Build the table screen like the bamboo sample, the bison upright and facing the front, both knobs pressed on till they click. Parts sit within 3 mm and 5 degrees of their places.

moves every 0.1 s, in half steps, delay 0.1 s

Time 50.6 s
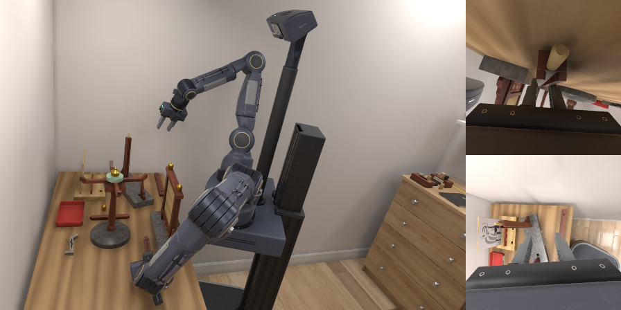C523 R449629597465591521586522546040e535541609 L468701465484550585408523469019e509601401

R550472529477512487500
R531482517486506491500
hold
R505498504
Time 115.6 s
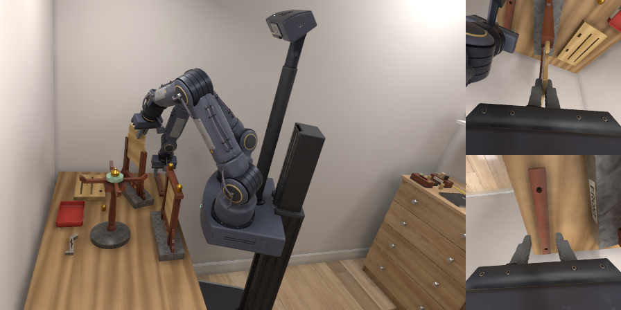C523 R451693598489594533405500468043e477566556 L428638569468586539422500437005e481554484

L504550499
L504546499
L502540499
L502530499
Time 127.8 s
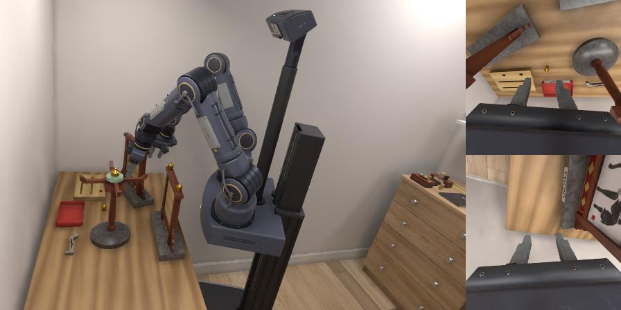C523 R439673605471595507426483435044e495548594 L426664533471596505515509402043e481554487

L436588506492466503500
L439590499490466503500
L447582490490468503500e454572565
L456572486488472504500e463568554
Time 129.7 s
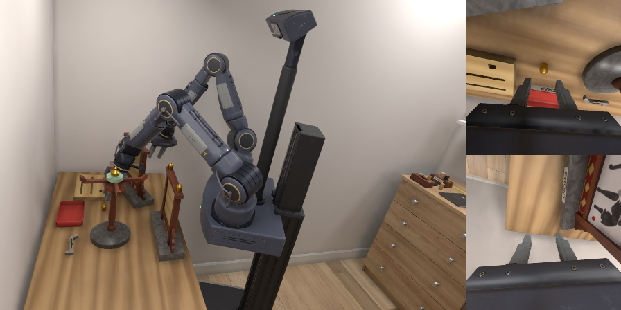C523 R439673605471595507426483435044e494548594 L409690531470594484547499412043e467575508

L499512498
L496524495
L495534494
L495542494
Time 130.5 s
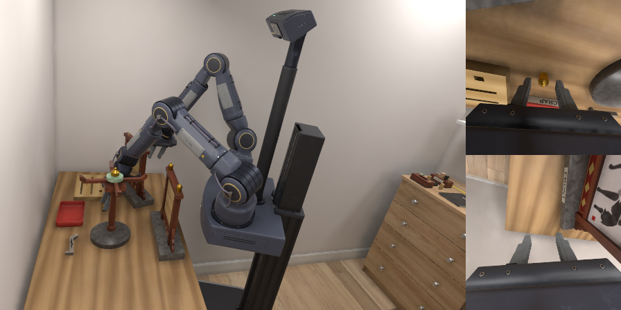C523 R439673605471595507426483435044e494548594 L407702530470594484547500412043e463583511

L500508497
L500502497
hold
L502498499500500500460
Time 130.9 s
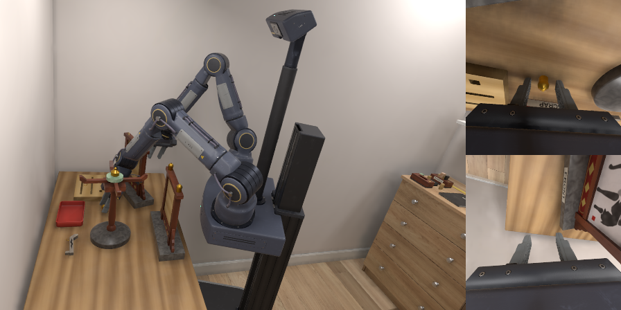C523 R439673605471595507426483435044e494548594 L407704529470594484547500412043e463585512

L502498499500500500460
L502498499500500500460
hold
L502498499500500500465
hold
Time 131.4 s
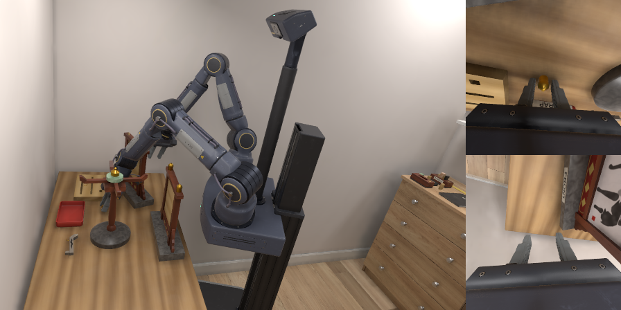C523 R439673605471595507426483435044e494548594 L407704529470594484547500412021e463586512

hold
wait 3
L502492499
L502482499
L496466505503504500500
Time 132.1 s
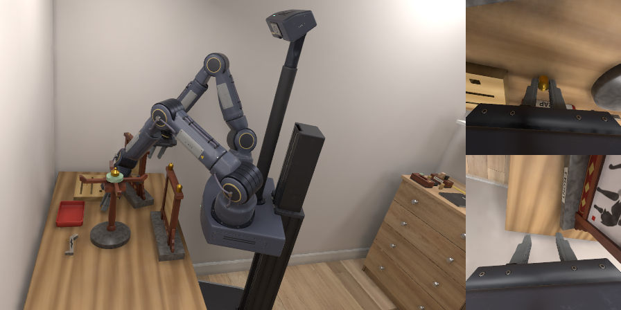C523 R439673605471595507426483435044e494548594 L407703529470594484547500412019e463585511

L488452514507510500500
L478438527513522500500
L468426537516530501500
L466412544515536503500
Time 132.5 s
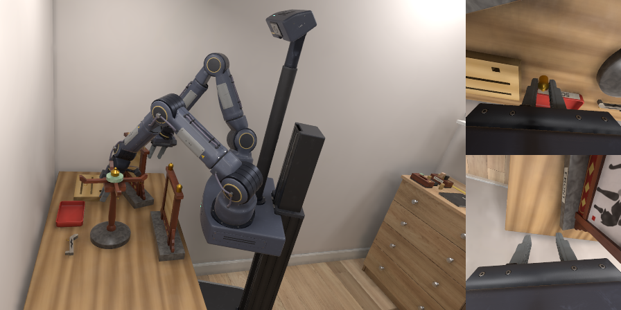C523 R439673605471595507426483435044e494548594 L403693534469595493537505407019e463580506

L470408543512538503500
L477402543508540504500
L485398539506540505500e504478449
L498396537502538506500e511474459
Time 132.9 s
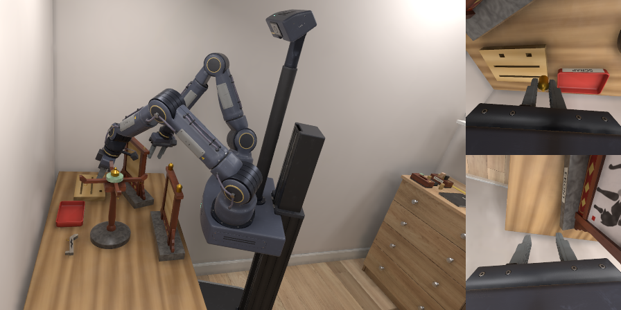C523 R439673605471595507426483435044e494548594 L397671544467594511507514401019e464573492

L508398530498536504500
L519398528495534504500
L529400525492534503500
L544406524491534504500
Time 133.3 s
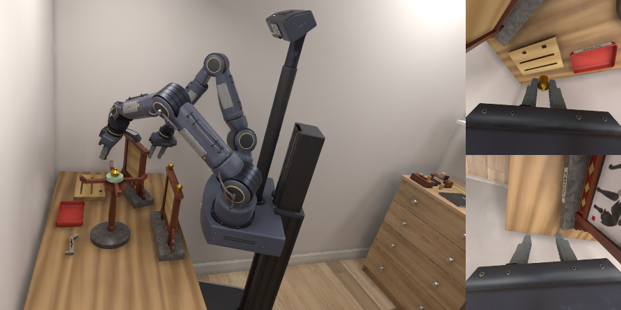C523 R439673605471595507426483435044e495548594 L400650550467593516482510402019e469566487

L554410521490534503500
L569418520490534500500
L580430519490534500500
L589448517493532500500
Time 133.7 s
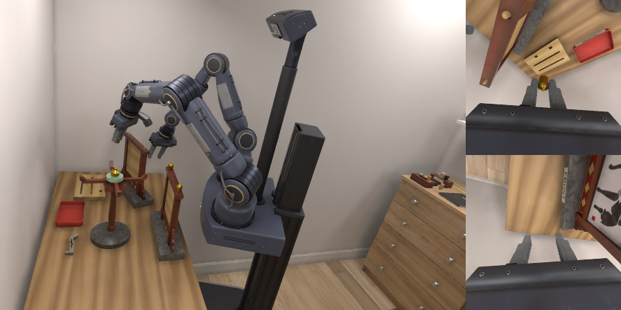C523 R439673605471595507426483435044e495548594 L411635554470594517461504408019e474560485

L595464515494532502500
L591484513496530501500
L581500511498524501500e519484483
L556514507500516500500
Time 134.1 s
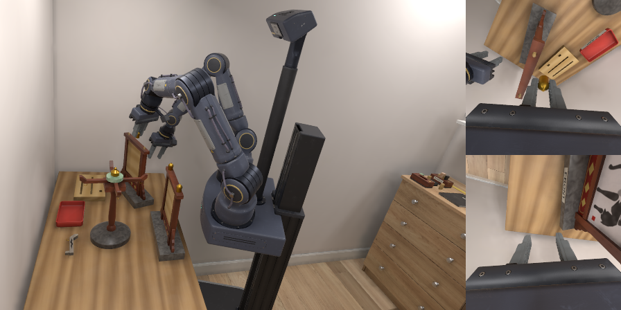C523 R439673605471595507426483435044e494548594 L429629557472594520441500419019e483552481

L535522503500508500500
L516520501500504500500
L507514500
L502506499
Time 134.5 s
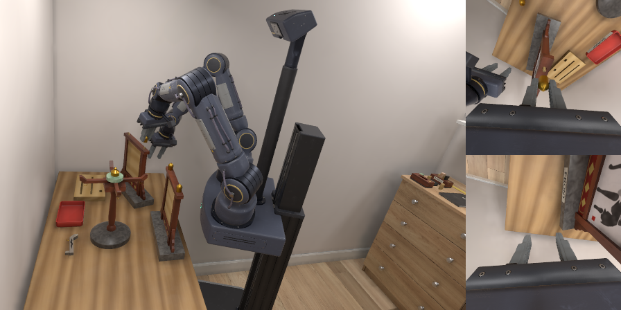C523 R439673605471595507426483435044e494548594 L435632559473594521437500423019e484551479

hold
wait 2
L502500499
L502502499
L502506499
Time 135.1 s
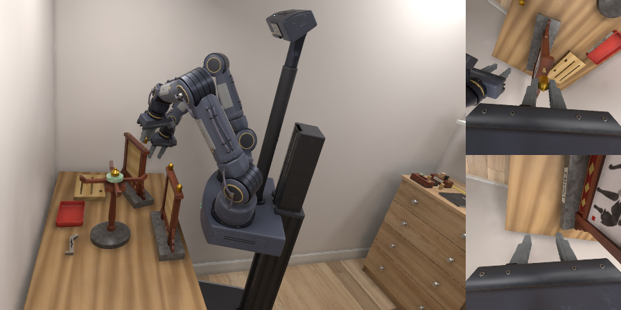C523 R439673605471595507426483435044e494548594 L435633559473594521437500423019e483552480

L503508498
L502510496
L502510496498500501500
L502508499
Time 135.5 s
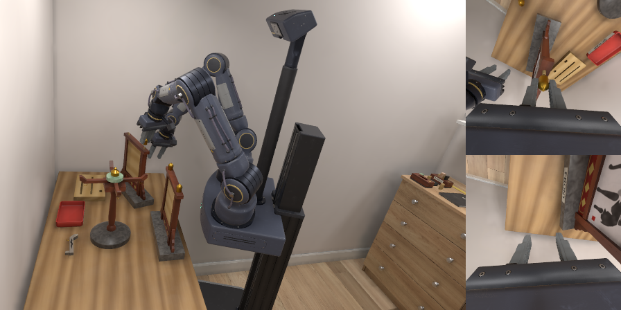C523 R439673605471595507426483435044e494548594 L435635558473594521437500423019e483552480

L503508500
L503506500
L503506498
L503506498
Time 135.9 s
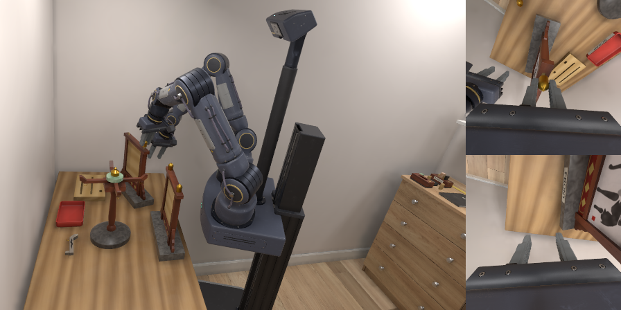C523 R439673605471595507426483435044e494548594 L435637558473594521437499423019e483552481

L503508498
L502508499
L502506499
L502504499
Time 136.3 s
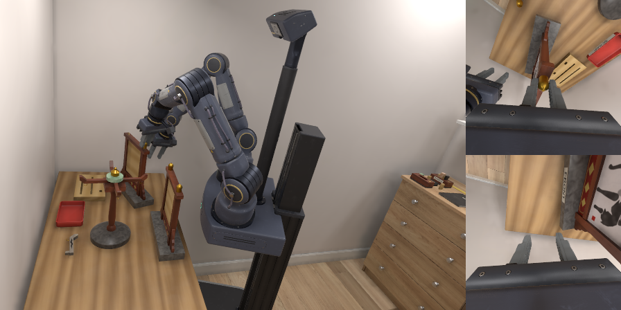C523 R439673605471595507426483435044e494548594 L435639558473594521437499423019e482553481

hold
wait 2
L502500499
L502504499
L502508499
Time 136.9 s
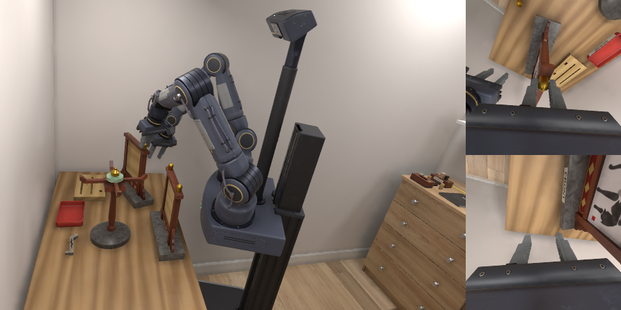C523 R439673605471595507426483435044e494548594 L435640558473594521437499423019e482553481

L503514498
L503520498
L503524498
L502526496
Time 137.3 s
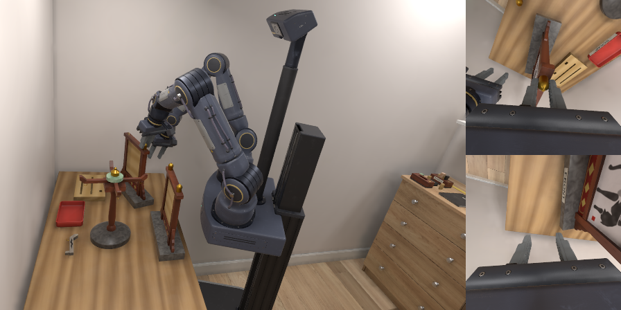C523 R439673605471595507426483435044e494548594 L435640559472594521437499423019e482553482

L502530496
hold
hold
hold
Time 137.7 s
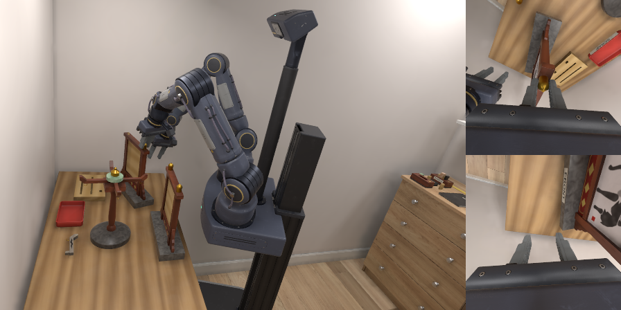C523 R439673605471595507426483435044e494549594 L435640559471593522437499423019e482553482

L504526495
L504524495
L502520496498500497500
L503514498499500498500
L503508498
L503502498500500500500
L502500499
L502498499500500500526
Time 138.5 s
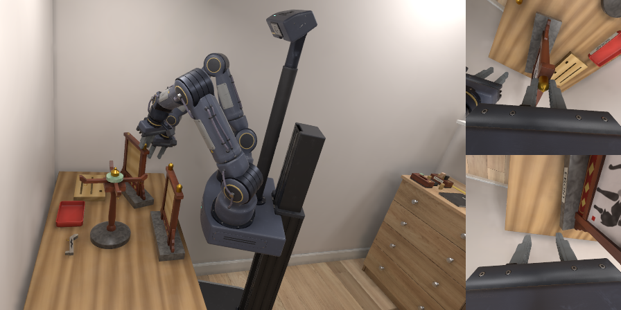C523 R439673605471595507426483435044e494549594 L435640559471593522437499423019e482553481

hold
hold
hold
hold
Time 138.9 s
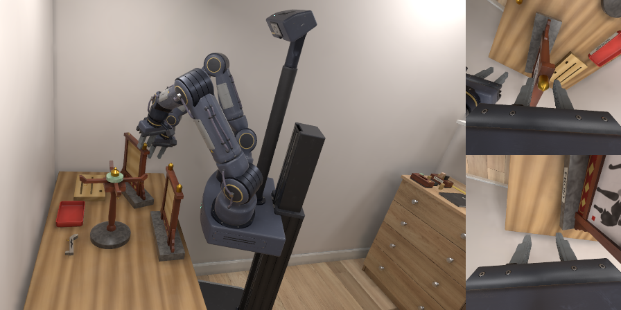C523 R439673605471595507426483435044e494548594 L435640559472593522437499423042e482553481

hold
hold
L503492498
L505484496
R507502490 L506470495
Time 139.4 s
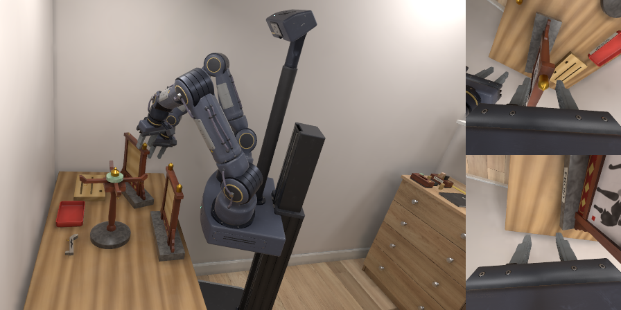C523 R439673605471595507426483435044e494548594 L435639559472593522437499423045e482552481

R514506479500502497500 L507458490
R525514461500506497500 L506444475498498501500
R536520445499510496500 L506440458497498500500
R545526428498512494500 L505438441494500499500
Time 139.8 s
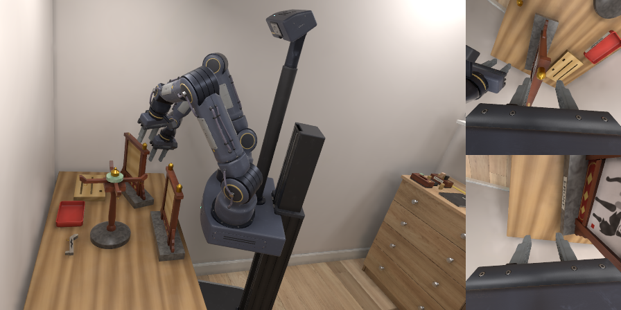C523 R443675599473596508424484437044e493548590 L436630555471593521437498422045e486550478

R550528417498514494500 L502442428494500499500
R554532413500514493500 L503442422494498499500
R556532412500514493500 L502440418494498499500
R554532416501516492500 L502440418494498499500
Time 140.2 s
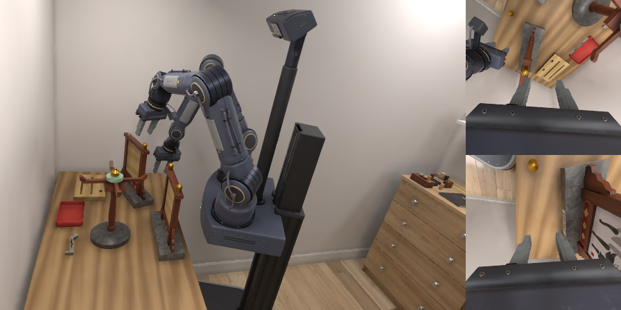C523 R453681583478597510418487444044e491550573 L437618541472594518438496422045e495546468

R554530419504516489500 L502442420494498499500
R550528427507514487500 L502448428494498499500
R544524436509514488500 L503454438493498500500
R532516456507510492500 L502468456
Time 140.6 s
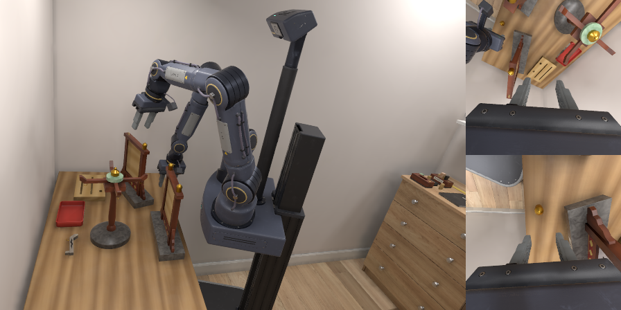C523 R463687566487598515412495454044e492555551 L437607525472595514439493421045e505543460

R521510471504506495500 L502478473
R510504487502502496500 L501490489499500498500
hold
R502500503500500500500
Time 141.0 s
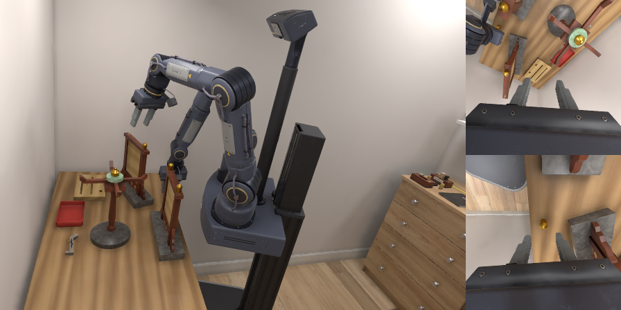C523 R467689561491598519410500457044e496558540 L437603519472595512439492421045e509542457

hold
hold
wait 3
R501500502 L502500503
hold
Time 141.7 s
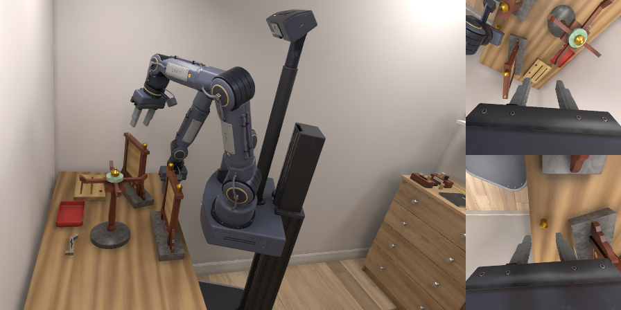C523 R467689561491598519410500457044e495558540 L437603520472595512439492421045e508543457

hold
hold
R501504502
R501512502
R500526500
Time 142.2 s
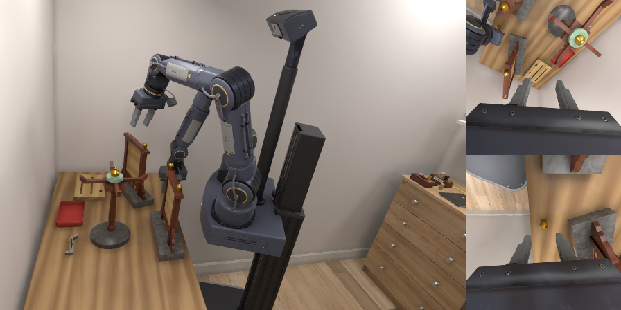C523 R467690561491598519410500457044e495558540 L437603520472595512439492421045e508543457

R498536501
R500542503
R500542503
R500536503
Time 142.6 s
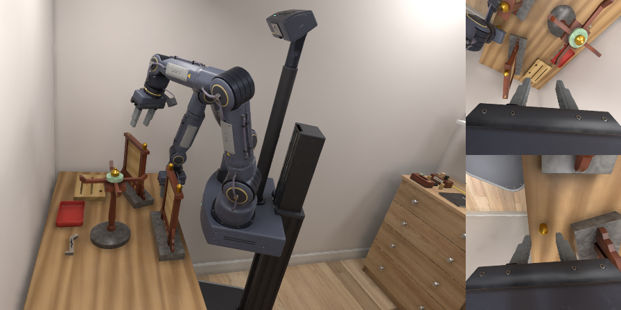C523 R466697562491598519410500457044e489564539 L437603520472595512439492421045e508543457

R501530504
R500518503
R500508500
R501502502
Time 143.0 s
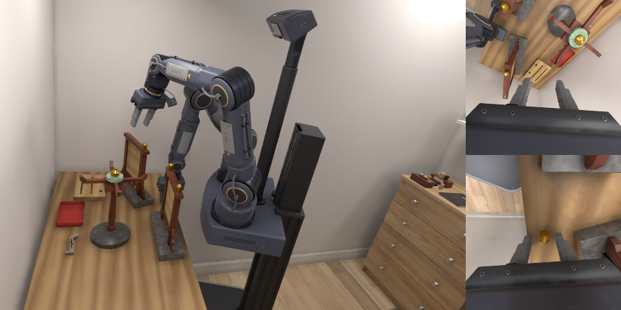C523 R466703562491598519410500457044e483570538 L437603520472595512439492421045e508543457

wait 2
R503498500500500500460
R503498500500500500460
R503500500500500500460
R500500500
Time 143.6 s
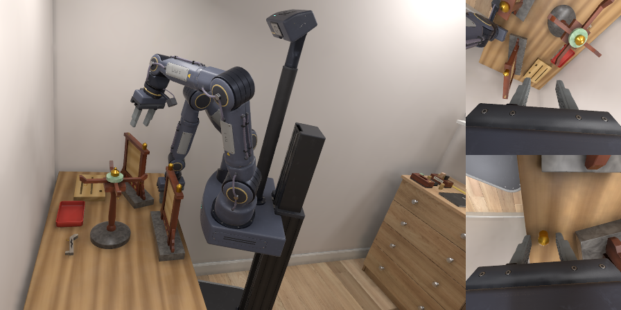C523 R466704562491598519410500457044e483570538 L437603520472595512439492421045e508543457

hold
R501498502500500500467
hold
hold
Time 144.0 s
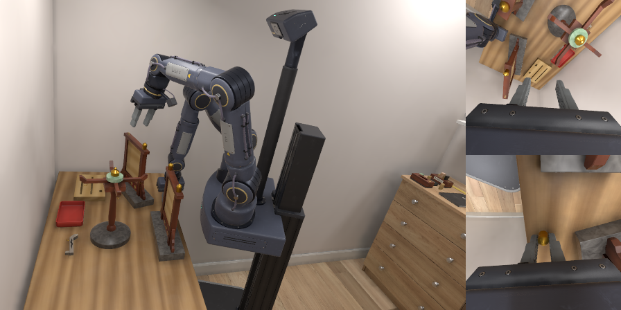C523 R466704562491598519410500457019e483570538 L437603520472595512439492421045e508543457

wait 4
R502492499
R501484502
R499466506498498501500
R493448510495496504500
